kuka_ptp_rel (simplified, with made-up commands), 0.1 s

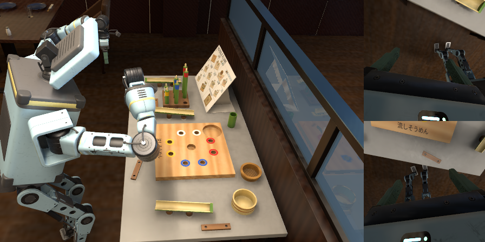R joints 113 42 -60 120 -75 115 -99, 390 -187 319, 0 0 -100, 0 -100 0, 110. L joints 125 70 -81 99 102 -108 15, 451 414 305, -2 -8 -100, -30 -95 9, 110. Torso joints 439. Base. Camera 6 -1198 1193, 41 65 -64, 87 -49 5

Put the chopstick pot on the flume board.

R: PTP_REL {A1 0.10, A2 -0.05, A3 0.04, A4 -0.07, A5 0.05, A6 0.06, A7 0.01}
L: PTP_REL {A1 1.81, A2 -0.73, A3 -1.80, A4 -0.60, A5 0.15, A6 -0.26, A7 0.02}
